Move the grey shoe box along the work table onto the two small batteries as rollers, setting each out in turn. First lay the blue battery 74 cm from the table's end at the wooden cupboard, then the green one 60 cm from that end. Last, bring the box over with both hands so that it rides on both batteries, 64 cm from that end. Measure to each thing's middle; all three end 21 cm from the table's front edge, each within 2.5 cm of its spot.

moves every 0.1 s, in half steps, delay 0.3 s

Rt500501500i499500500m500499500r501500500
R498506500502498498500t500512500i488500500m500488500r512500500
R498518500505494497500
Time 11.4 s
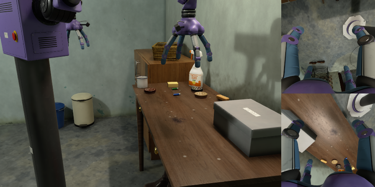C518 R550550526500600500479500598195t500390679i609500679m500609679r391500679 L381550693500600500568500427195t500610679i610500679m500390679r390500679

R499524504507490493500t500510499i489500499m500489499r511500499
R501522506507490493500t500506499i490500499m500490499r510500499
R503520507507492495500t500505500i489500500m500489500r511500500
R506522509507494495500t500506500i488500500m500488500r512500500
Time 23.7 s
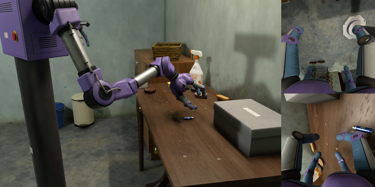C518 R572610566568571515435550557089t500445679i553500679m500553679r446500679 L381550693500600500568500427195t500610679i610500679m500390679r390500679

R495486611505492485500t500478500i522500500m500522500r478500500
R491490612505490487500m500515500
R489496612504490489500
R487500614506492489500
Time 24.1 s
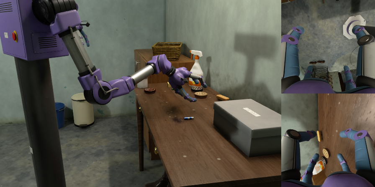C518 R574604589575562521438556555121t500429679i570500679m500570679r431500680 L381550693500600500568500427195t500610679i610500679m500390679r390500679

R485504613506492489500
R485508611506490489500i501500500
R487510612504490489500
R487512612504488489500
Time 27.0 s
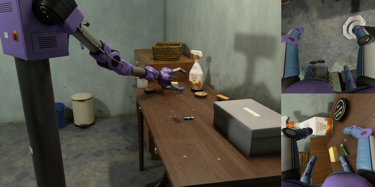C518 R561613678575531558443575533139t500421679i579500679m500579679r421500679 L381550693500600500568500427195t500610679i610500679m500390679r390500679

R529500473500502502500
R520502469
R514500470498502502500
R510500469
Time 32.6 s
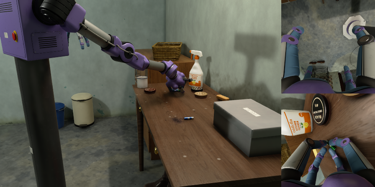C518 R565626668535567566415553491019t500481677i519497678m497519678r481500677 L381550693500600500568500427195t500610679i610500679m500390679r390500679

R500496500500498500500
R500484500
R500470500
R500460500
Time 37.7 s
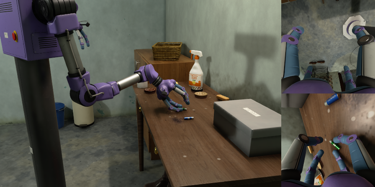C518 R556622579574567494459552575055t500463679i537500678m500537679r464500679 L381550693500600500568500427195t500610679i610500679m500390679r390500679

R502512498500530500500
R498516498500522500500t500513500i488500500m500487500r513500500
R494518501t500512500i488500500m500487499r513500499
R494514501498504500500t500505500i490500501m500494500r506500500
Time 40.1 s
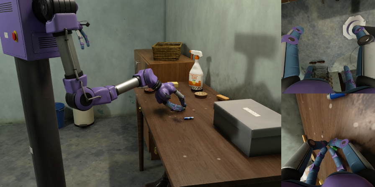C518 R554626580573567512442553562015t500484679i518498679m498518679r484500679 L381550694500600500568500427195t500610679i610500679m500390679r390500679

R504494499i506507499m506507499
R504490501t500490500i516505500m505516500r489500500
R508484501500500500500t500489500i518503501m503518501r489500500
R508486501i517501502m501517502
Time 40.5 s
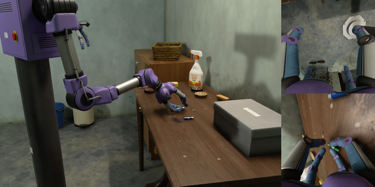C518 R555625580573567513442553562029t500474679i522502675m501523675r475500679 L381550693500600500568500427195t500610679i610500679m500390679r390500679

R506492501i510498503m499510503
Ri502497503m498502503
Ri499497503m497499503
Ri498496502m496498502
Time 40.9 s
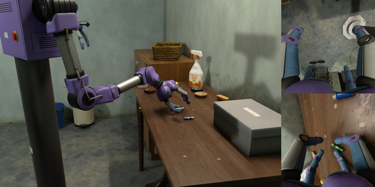C518 R556623580573567513441553562057t500464679i539505676m505540676r464500679 L381550693500600500568500427195t500610679i610500679m500390679r390500679

R502498498i497497501m497498501
R507486495500502500500i497498500m498497500 L496506491494496497500
R516472489502506502500 L491512482487490492500
R526466482501510504500 L492516480484488489500
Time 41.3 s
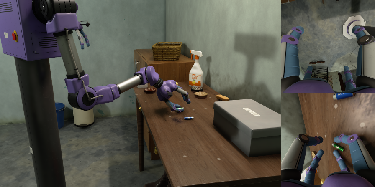C518 R556622580573567512441553562057t500463679i540501679m501540679r463500679 L381550693500600500568500427195t500610679i610500679m500390679r390500679

R531470477501514506500 L494516479483486491500
R535474474499514508500t500492500i507500500m501507500r492500500 L498516477483486493500
R531476473499514508500t500480500i519500500m501519500r480500500 L497514481485488493500
R529478475499514506500t500472500i530500500m500530500r470500500 L501512486487492493500
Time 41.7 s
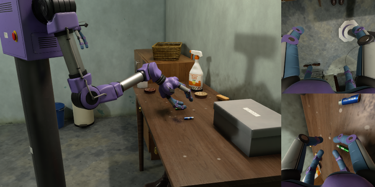C518 R560617577572568510444551565055t500463679i537500679m499537679r463500679 L380553690506599491573490432195t500610679i610500679m500390679r390500679

R527482477501514506500t500466500i537500500m500537500r464500500 L503510486489492496500
R529480477501512506500t500463499i539500499m500539499r461500499 L503510486489492496500
R532476469499516508500t500462499i539500499m500539499r461500499 L507514483485488493500
R543464455498522510500t500471500i528500500m500528500r469500500 L519520477479484492500
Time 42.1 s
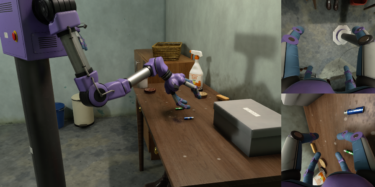C518 R567613571570572502448548570100t500439679i559500680m500559680r441500680 L380555686512598482577479440195t500610679i610500679m500390679r390500679

R551458442497528514500t500482500i520500499m500520499r480500499 L524526470473480491500
R553452437497530516500 L525526464469480490500
R543456445497528516500t500497499 L522526470471482491500
R532466459497520514500 L520520479479486494500
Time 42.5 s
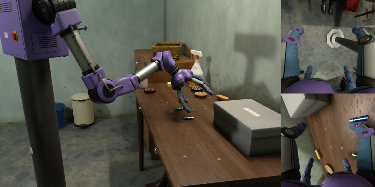C518 R574607564565576493455545577189t500395679i603500680m500603680r395500679 L383559681519594471581468451195t500610679i610500679m500390679r390500679

R522478470498514510500 L519514483484490497500
R519482475497512507500 L519512487488492498500
R517484475497512507500 L519512485488492498500
R522480470499512508500 L521514484486492497500
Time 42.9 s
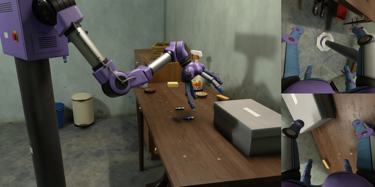C518 R583598552554582481465542584195t500390678i610500679m500610679r391500679 L388563675529585457584456469195t500610679i610500679m500390679r390500679

R525480464498514510500 L528518483482490499500
R530478461500516510500 L536520482480490498500
R532478457500518512500 L541522479478488498500
R534476449500520512500 L547522476476488500500
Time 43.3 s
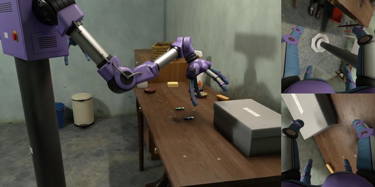C518 R587595546547585476470541586195t500390678i610500679m500610679r391500679 L393566671534580450585452480195t500610679i610500679m500390679r390500679

R536476448502522513500 L553524475474488499500
R537480444502524513500 L564526475473488501500
R536480440504524513500 L568528472471488503500
R534482439504524511500 L577528472469488504500
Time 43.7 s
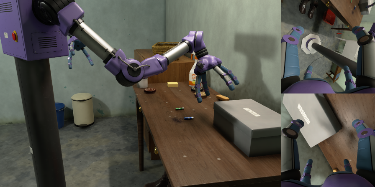C518 R592591537537588471478539589195t500390678i610500679m500610679r391500679 L402570667538571441586449494195t500610679i610500679m500390679r390500679

R531482441504522509500 L585528469469488504500
R526484446505520507500 L589528468468488506500
R524488449505520507500 L589528468470490507500
R521492453503518505500 L581524470474494507500
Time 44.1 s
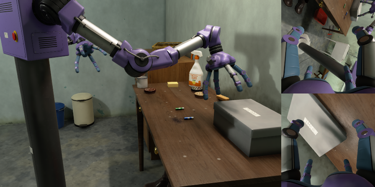C518 R599587524523592468491535593195t500390678i610500679m500610679r391500679 L417575661543558430586451513195t500610679i610500679m500390679r390500679

R520494457504514503500 L568520476479496506500
R519496463504512503500 L550514481485496505500
R512498478 L527508489
R503500493
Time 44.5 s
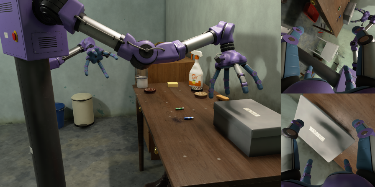C518 R604585514515594468502532595195t500390678i610500679m500610679r391500679 L435580654544544422588460527195t500610679i610500679m500390679r390500679

L500500502500500500500
hold
hold
hold
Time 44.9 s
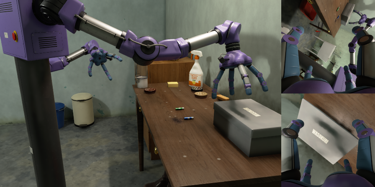C518 R606584510512594469506530595195t500390678i610500679m500610679r391500679 L440581652545541420588463530195t500610679i610500679m500390679r390500679

Rt500498499i503500499m500503499r497500499
Rt500490494i511500494m500511494r489500494
Rt500479487i520500488m500520488r479500488
Rt500477483i524500485m500524485r476500485
Rt500484487i519500488m500519488r481500488
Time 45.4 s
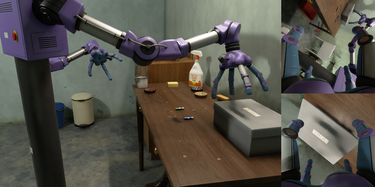C518 R606584510513594469506531595195t500387677i613500678m500613677r387500677 L440581652544541420588463530195t500610679i610500679m500390679r390500679

Rt500492493
Rt500498497
hold
hold
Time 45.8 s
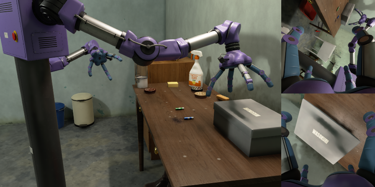C518 R606584510513594469506531595195t500365660i636500664m500636664r365500664 L440581652544541420588463530195t500610679i610500679m500390679r390500679

R510512502
R522528504
R521548506
R513562505
R506568501
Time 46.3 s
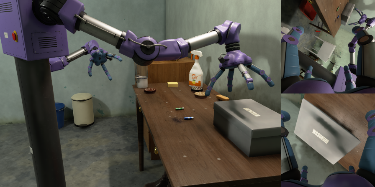C518 R606585510513594469506531595195t500363658i638500662m500638662r362500662 L439581652544541420588463530195t500610679i610500679m500390679r390500679

R504566501
R502558500
R500548500
R500542500
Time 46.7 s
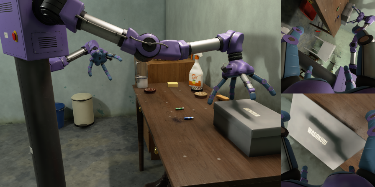C518 R609597511512594469506531595195t500364659i638500662m500638662r362500662 L440581652544541420588463530195t500610679i610500679m500390679r390500679

R500538500
R500528502
R498518502
R491508496
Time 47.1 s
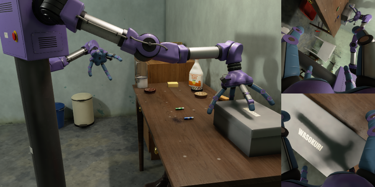C518 R610608510512594469506531595195t500364659i638500662m500638662r362500662 L440581652544541420588463530195t500610679i610500679m500390679r390500679

R479504492
R468500484
R459500480
R452500473
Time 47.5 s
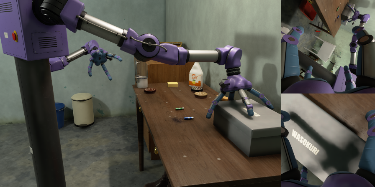C518 R609612511513594469506531595195t500364659i638500662m500638662r362500662 L440581653544541420588463530195t500610679i610500679m500390679r390500679

R445502467
R440502462
R436502462
R438500464
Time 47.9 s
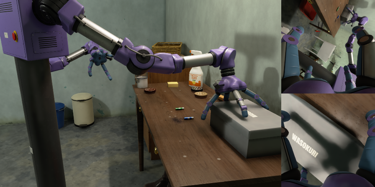C518 R601612507513594469506531595195t500364659i638500662m500638662r361500661 L440581653544541420588463530195t500610679i610500679m500390679r390500679

R442500465
R445500467
R449502468
R453500471r501499500
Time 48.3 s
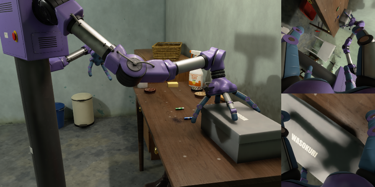C518 R588612499514594469506531595195t500364659i638500662m500638662r361500661 L439581653544541420588463530195t500610679i610500679m500390679r390500679

R458500474
R462500477r502499500
R467500480
R469500482r499500499
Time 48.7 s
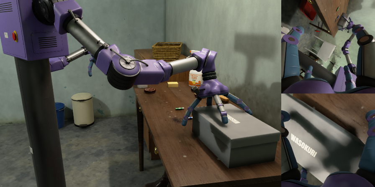C518 R577612493514594469506531595195t500364659i638500662m500638662r361500661 L439581653544541420588463530195t500610679i610500679m500390679r390500679

R473500483r497500498
R480502488r496500497
Rr496500498
hold
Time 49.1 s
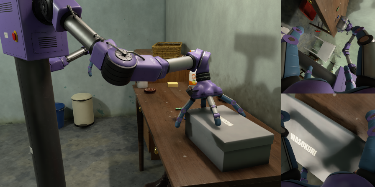C518 R570612489514594469506531595195t500364659i638500662m500638662r366500663 L439581652544541420588463530195t500610679i610500679m500390679r390500679

Rr496500498
Rr500501500
R502494498502498502500r501500500
R511480494507494505500r502500501
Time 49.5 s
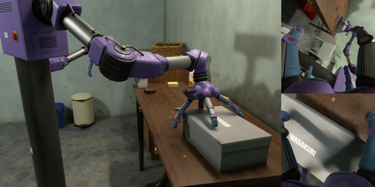C518 R567612488513594469506531595195t500364659i638500662m500638662r361500661 L440581652544541420588463530195t500610679i610500679m500390679r390500679

R520464490514490511500
R529452485519486516500
R535446478523484519500t500508508i490500504m500490504r510500505
R540448463525482519500t500501501i497500501m500497501r503500502
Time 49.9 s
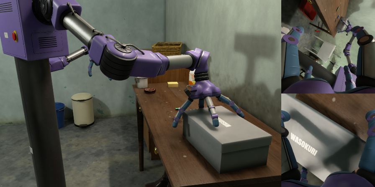C518 R568611487512595471503529596195t500364659i638500662m500638662r362500662 L440581652544541420588463530195t500610679i610500679m500390679r390500679

R541454447525482517500t500500501i500500499m500500499
R540466426526480515500t500503502i496500502m500495502r505500502
R536480415526480515500t500504503m500494503r505500502
R528500416524480513500t500504504
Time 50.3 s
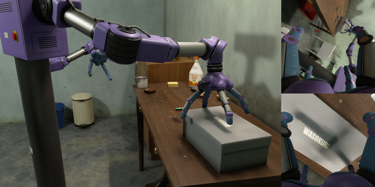C518 R574600483502599487489513599195t500368663i632500665m500632665r368500665 L439581653544541420588463530195t500610679i610500679m500390679r390500679

R518516428522482510500t500504503i496500502m500497502r503500502 L500500500
R509526443521486506500t500504504m500498502
R504532458517488505500t500502501i495500503m500495503r505500503
R501532472513490505500i500500501m500499501r501500501
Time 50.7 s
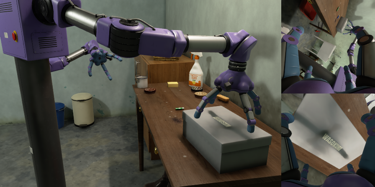C518 R581596467491599505475493596195t500370665i629500666m500628666r371500666 L440581652544541420588463530195t500610679i610500679m500390679r390500679

R499530482511492504500t500502501i497500502m500497502r504500502
R499526484509492504500t500500501i500501500m500500501r500500501
R500524488509494504500t500511508i488500508m500489508r511500508
R502520490508494501500t500511508m500488508
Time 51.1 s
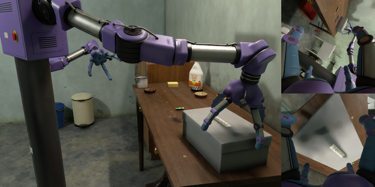C518 R582601458485597519466477591195t500373667i625500669m500625669r375500668 L439581652544541420588463530195t500610679i610500679m500390679r390500679

R499516496506496501500t500512507i489500507m500487508r513500508
R498510498502498502500t500509505i488500505m500487504r514500505
Rt500507503i501500499m500488502r513500503
R502502500t500506502m500494501
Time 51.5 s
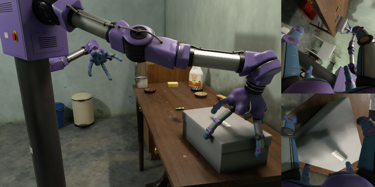C518 R582606456482595526463469587195t500382674i618500674m500618674r381500674 L439581652544541420588463530195t500610679i610500679m500390679r390500679

R502502500t500506500m500497500r499500500
Rt500506500
Rt500496499i496500502m500494501r507500502
Rt500501503i487500506m500487503r516500503
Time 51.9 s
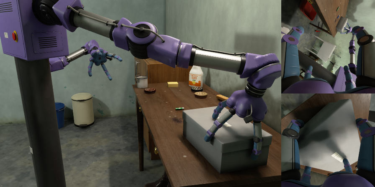C518 R582607456481594527462467587192t500392679i616500675m500604679r395500679 L439581652544541420588463530195t500610679i610500679m500390679r390500679

Rt500506504i481500507m500480503r522500503
hold
Rt500505501
hold
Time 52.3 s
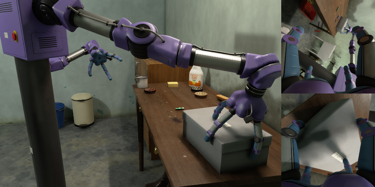C518 R582607456481594527462467587190t500393679i615500675m501602679r397500679 L439581652544541420588463530195t500610679i610500679m500390679r390500679

hold
Rm499486502
Rr520502503
hold
Rm500487502
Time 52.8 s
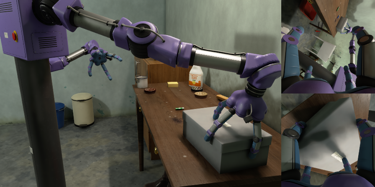C518 R581607456480594528463467587180t500397681i613500676m500597679r397498679 L439581652544541420588463530195t500610679i610500679m500390679r390500679

hold
R502504498498498498500i484499505
R498504498 L505502497498500502500
R489504502498496498500 L511502496
R484506507496494497500i486499505 L514504492496500501500
R479508512496492497500 L516504493496498501500
R474508522498488500500 L518506491495498503500
R467506526498486500500m503487502 L522506492495500503500
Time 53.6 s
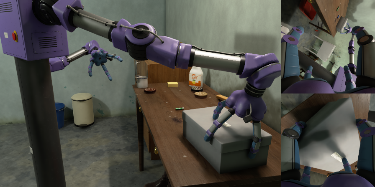C518 R581607456480594527462467586180t500397681i613500676m499597679r396498678 L440581652544540420588464531195t500610679i610500679m500390679r390500679

R463506534496482497500i486498505 L527506489493500503500
R455506546496474497500r521504504 L538508483489500504500
R448508559498468498500m502487503 L547512476486500508500
R448508570498466498500t499505502 L556514474484500507500
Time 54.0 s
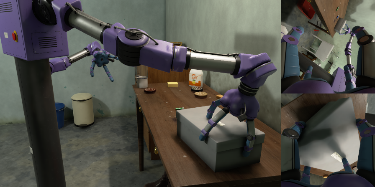C518 R576607460479594526457467584181t500397681i613500676m499597679r396497678 L444583650544538419589467532195t500610679i610500679m500390679r390500679

R448506574498466498500t499505502 L558514472486500508500
R449506578498466498500t499505501 L560514471486500510500
R449508578498468498500t499505501i486499505 L559512466486502510500
R450506580498472498500t499505501 L557514466486502510500
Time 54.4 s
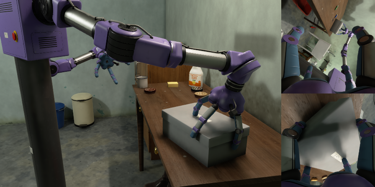C518 R566607470475594522443467575181t500397681i613500676m500597679r397497678 L453584646542532415590474535195t500610679i610500679m500390679r390500679

R448506580498476498500t499505501 L557512466486502510500
R448506580499482496500t499505501m500488502 L557510466488502512500
R446506580499488496500t499506501m499488502 L558510464488504512500
R446508580499496496500t499506501m498488502 L556510462488504512500
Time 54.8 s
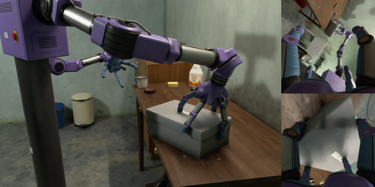C518 R556607485470594516429467562181t500396681i613499676m501597679r397498678 L465587639539525411592484536195t500610679i610500679m500390679r390500679

R446508580499504496500t499506502m497488502 L554508459488504512500
R445506579499512496500t499506502i485501506m496488503r519502503 L551506457490506512500
R445506579498518498500t499506502m495488503r519501503 L549506458490506510500
R448506580500524498500t499506502i484502506 L544504459492506511500
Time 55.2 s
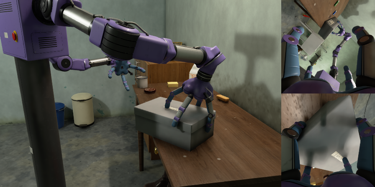C518 R546607501469594513423467555181t500396680i614498676m503597679r398499679 L477589631534519408594495534195t500610679i610500679m500390679r390500679

R453506579502530498500m494488502r518500503 L538504460494506511500
R457506575502534498500 L534502462494504511500
R462506572502534498500i483502506m493489502r518499503 L529502465494504511500
R466506571504534501500 L524500468496504509500
